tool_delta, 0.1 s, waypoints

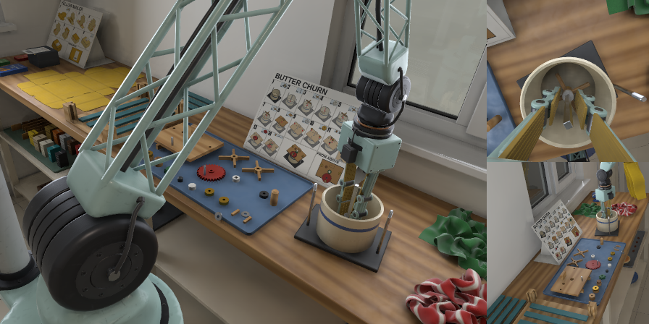R 320 628 789, 0 100 0, 41 0 -91, 33. Base. Camera 716, 3 53 85, 100 -7 0

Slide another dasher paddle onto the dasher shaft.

R500500483500501500500 B500500500
